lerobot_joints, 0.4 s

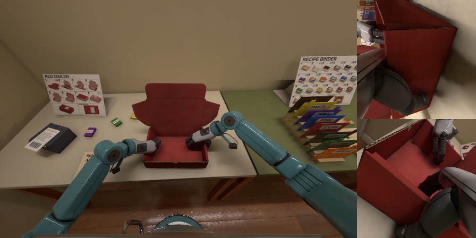R joints 40 28 -44 91 72 -72 -51, 446 -96 16, 0 3 -100, 5 100 3, 60, tips 15 10 124, 21 87 125, 4 83 124. L joints 7 23 -19 116 39 -56 -79, 462 138 28, 69 5 -72, -3 100 4, 19, tips 16 -34 122, 20 -69 124, 4 -66 124. Torso joints 331. Base. Head 0 48. Camera 138 0 565, 67 0 -74, 0 -100 0
{"right_j1.pos": 39.6, "right_j2.pos": 28.3, "right_j3.pos": -44.2, "right_j4.pos": 91.0, "right_j5.pos": 71.6, "right_j6.pos": -72.0, "right_j7.pos": -51.1, "right_grip.pos": 63, "right_thumb_x.pos": 14.8, "right_thumb_y.pos": 10.0, "right_thumb_z.pos": 124.2, "right_index_x.pos": 21.0, "right_index_y.pos": 87.2, "right_index_z.pos": 125.1, "right_middle_x.pos": 4.4, "right_middle_y.pos": 82.8, "right_middle_z.pos": 124.4, "left_j1.pos": 6.6, "left_j2.pos": 23.1, "left_j3.pos": -19.5, "left_j4.pos": 115.5, "left_j5.pos": 39.1, "left_j6.pos": -55.6, "left_j7.pos": -79.5, "left_grip.pos": 19, "left_thumb_x.pos": 15.9, "left_thumb_y.pos": -34.2, "left_thumb_z.pos": 122.0, "left_index_x.pos": 20.4, "left_index_y.pos": -69.2, "left_index_z.pos": 124.3, "left_middle_x.pos": 3.7, "left_middle_y.pos": -66.5, "left_middle_z.pos": 124.2, "t1.pos": 331.1, "forward.pos": 0.0, "left.pos": 0.0, "turn_left.pos": 0.0, "pan.pos": 0.0, "tilt.pos": 48.0}

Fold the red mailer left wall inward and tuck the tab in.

{"right_j1.pos": 39.5, "right_j2.pos": 28.1, "right_j3.pos": -45.1, "right_j4.pos": 90.3, "right_j5.pos": 70.1, "right_j6.pos": -72.0, "right_j7.pos": -50.9, "right_grip.pos": 60, "right_thumb_x.pos": 14.8, "right_thumb_y.pos": 10.6, "right_thumb_z.pos": 124.3, "right_index_x.pos": 21.0, "right_index_y.pos": 85.9, "right_index_z.pos": 125.3, "right_middle_x.pos": 4.4, "right_middle_y.pos": 81.6, "right_middle_z.pos": 124.8, "left_j1.pos": 6.6, "left_j2.pos": 23.0, "left_j3.pos": -19.6, "left_j4.pos": 115.7, "left_j5.pos": 38.8, "left_j6.pos": -55.7, "left_j7.pos": -79.3, "left_grip.pos": 0, "left_thumb_x.pos": 18.8, "left_thumb_y.pos": -65.4, "left_thumb_z.pos": 108.0, "left_index_x.pos": 20.3, "left_index_y.pos": -45.5, "left_index_z.pos": 117.7, "left_middle_x.pos": 4.5, "left_middle_y.pos": -50.0, "left_middle_z.pos": 120.0, "t1.pos": 330.8, "forward.pos": 0.0, "left.pos": 0.0, "turn_left.pos": 0.0, "pan.pos": -0.2, "tilt.pos": 48.0}
